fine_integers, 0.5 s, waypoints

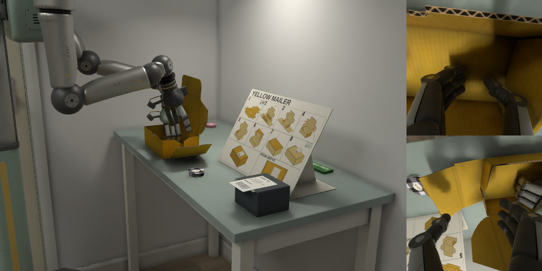R 497 -176 145, 35 4 -94, 9 99 8, 92, tips 0 -56 145, 23 54 146, 0 54 147, -23 54 147. L 535 23 21, 0 0 -100, 8 100 0, 34, tips 0 27 145, 23 -25 147, 0 -24 146, -23 -24 147. Base. Camera -198 -1560 526, 48 84 -27, 87 -49 0
49750,-17639,14520,1475,27856,833,9153,0,-5551,14503,2303,5403,14650,0,5372,14687,-2303,5365,14710,53478,2283,2052,1318,31381,-26,3410,0,2737,14487,2303,-2461,14650,0,-2443,14650,-2303,-2438,14653,0,0,0

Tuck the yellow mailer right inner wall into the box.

47763,-28927,13449,1434,28594,254,9205,0,-5609,14514,2303,5377,14686,0,5405,14684,-2303,5322,14716,53286,2411,1183,1288,31417,-34,3313,0,2486,14487,2303,-2530,14731,0,-2601,14738,-2303,-2639,14753,3,6,0
